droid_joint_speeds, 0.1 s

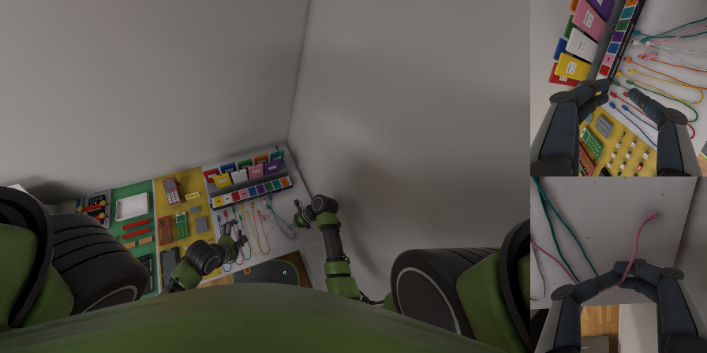R joints -4 -17 102 33 -95 65, 342 -150 45, 12 -5 -99, 46 -88 10, 0, tips 0 -4 130, 12 3 131, -12 5 131. L joints -32 -50 134 15 -62 49, 271 127 174, 75 -7 -66, -58 -55 -60, 26, tips 0 22 145, 12 -21 147, -12 -21 146. Torso joints 816. Base. Head 3 62. Camera 95 4 953, 47 2 -88, 5 -100 0

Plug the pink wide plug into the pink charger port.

[0.15, -0.24, 0.07, -0.04, 0.11, -0.17, 1.00, 0.000, 0.000, 0.000, 0.000, 0.000, 0.000, 0.000, 0.000, 0.000, 0.00, 0.00, 0.00, 0.00, 0.00, 0.00, 0.79, 0.000, 0.000, 0.000, 0.000, 0.000, 0.000, 0.000, 0.000, 0.000, 0.000, 0.000, 0.000, 0.00, 0.00, 0.00]
